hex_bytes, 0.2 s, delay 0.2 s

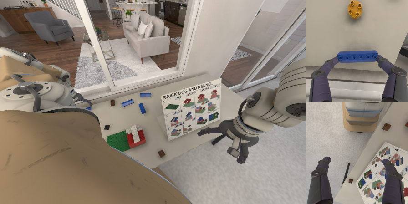R 249 399 133, 0 100 0, -74 0 67, 126, tips 0 -74 146, 0 74 147. L -511 592 459, 0 100 1, -86 0 -50, 88, tips 0 54 146, 0 -50 147. Base. Head 42 48. Camera 643, 0 75 67, 100 0 0

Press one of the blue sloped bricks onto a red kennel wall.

8008008008008008000008008008008008008008008008008008008006A38008008008008008008027F0819800800
